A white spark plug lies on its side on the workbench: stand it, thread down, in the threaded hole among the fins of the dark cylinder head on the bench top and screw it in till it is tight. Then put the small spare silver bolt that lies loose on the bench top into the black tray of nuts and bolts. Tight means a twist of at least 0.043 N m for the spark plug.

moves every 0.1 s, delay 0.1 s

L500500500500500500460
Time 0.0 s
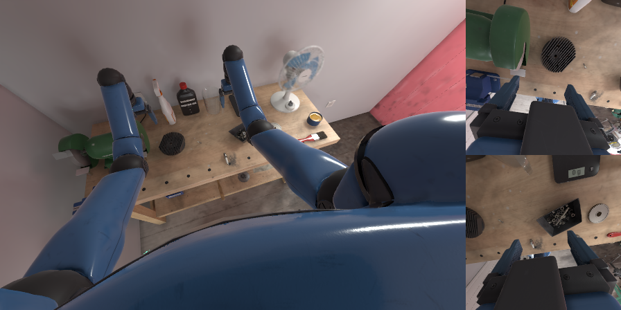C561 R499649406500600500595500531094e523615333 L397649372500600500595500532094e421614299

R504497499503501501500 L506500499503503501460
R509492499509502503500 L514501498507508504460
R519485497515503505500 L524503495509515507500
R530476494519505506500 L532503493510522509500
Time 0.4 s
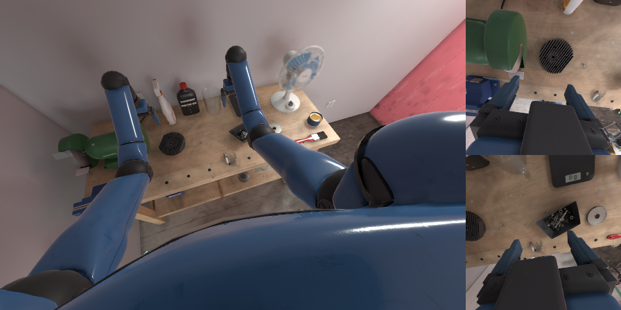C561 R502647405497600509596500530094e526618331 L401650371496600507597502523092e424619296

R539470492522507506500 L537504493510527511461
R546465490523508505500 L539504493508530512500
R550462489522509504500 L538505493506532513500
R551461489520510503500 L536505493504533515500
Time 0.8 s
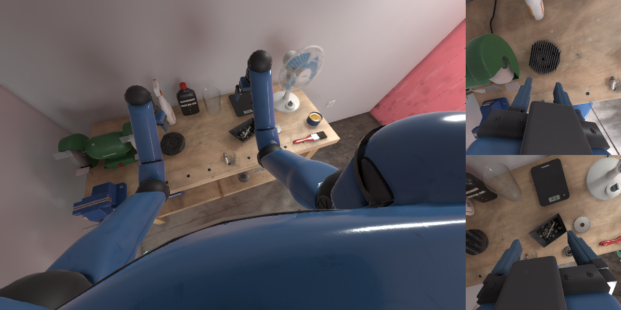C561 R520633402492590542598500519094e534632320 L417652369486596524597518483045e434632286

R551461489518510502500 L534505493502533516500
R551461489517511501500 L533505494501533516500
R549464489516511501500 L533504494500533516500
R543468490513509500500 L532504494499532517500
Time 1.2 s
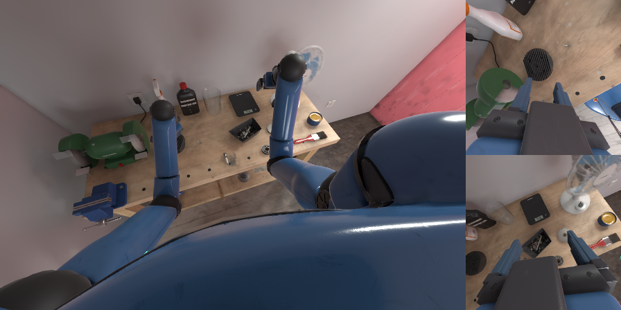C561 R542616397497575566600500504094e544637313 L432654366479591536569540440045e444640276

R535473491510507499500 L532504494499532518500
R527480494507506499500 L532504494498532518500
R518487496505505500500 L531503493497531518500
R508493498 L531504494497531519500
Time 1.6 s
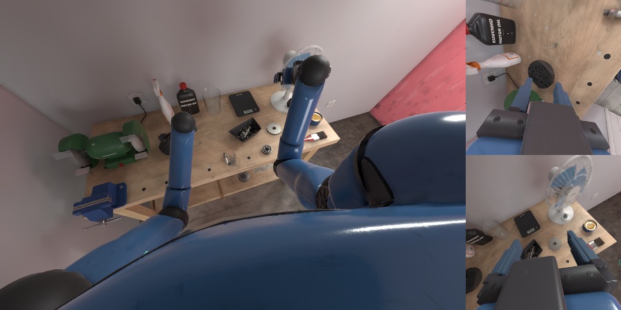C561 R556606393505565576600500493094e550638312 L446655363475585546520551416045e450644268

L531504494498531520500
L532504493497530520500
L533503493497530520500
L534503493497530521500
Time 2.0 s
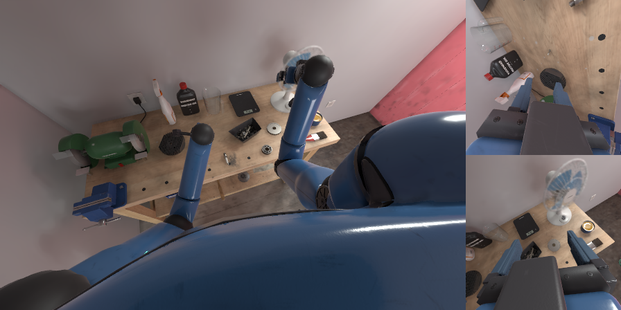C561 R557605393506564576600500492094e551638312 L461657360473580554465544417045e454646261

L535504493497530521500
L537505492496529521500
L537504492497527520500
L535504493498524518500
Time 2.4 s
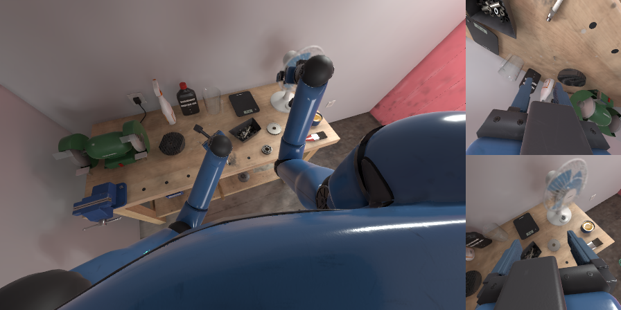C561 R557605393506564576600500492094e551638312 L476659357474574562422522442045e458648256

L533504493498521515500
L528504494498517512500
L521503495499512508500
L511501497
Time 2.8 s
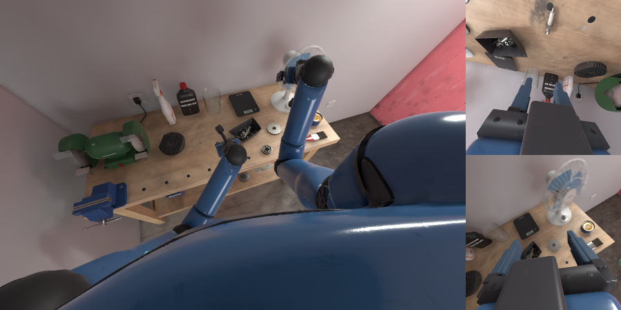C561 R557605393506564576600500492094e551638312 L490661354478570567406501467045e461648253

hold
L500500500500500500500
hold
R500501500 L500500500
R500505500e500505500 L500504500e500505501
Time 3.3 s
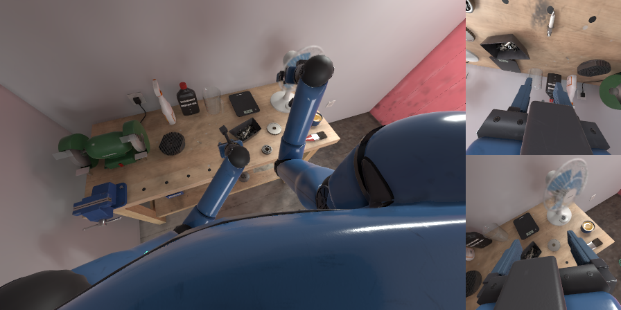C561 R557605393506564576600500492094e551638312 L492661354478570568405500469045e461648253

R500511500e500512501 L500511500e500512501
R500518500e500518501 L499518500e500518500
R500522500e500522498 L499523500e499521500
R500526500e500524496 L500526500e499521499
